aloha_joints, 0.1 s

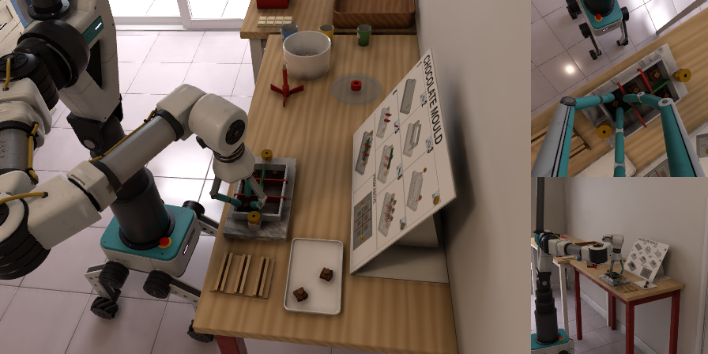R joints 94 63 -86 129 97 -82 30, 483 -190 49, -2 22 -98, 82 57 11, 22, tips 0 -19 199, 13 7 198, -15 10 199. Torso joints 279. Base. Camera 765 -806 847, -24 64 -74, 96 26 -8
[1.641, 1.108, -1.492, 2.252, 1.701, -1.430, 0.522, 0.13, 0.000, -0.019, 0.199, 0.013, 0.007, 0.198, -0.015, 0.010, 0.199, 0.279, 0.000, 0.000, 0.000]

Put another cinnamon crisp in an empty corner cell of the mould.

[1.652, 1.108, -1.484, 2.248, 1.716, -1.442, 0.520, 0.14, 0.000, -0.020, 0.200, 0.014, 0.008, 0.199, -0.015, 0.010, 0.198, 0.279, 0.000, 0.000, 0.000]
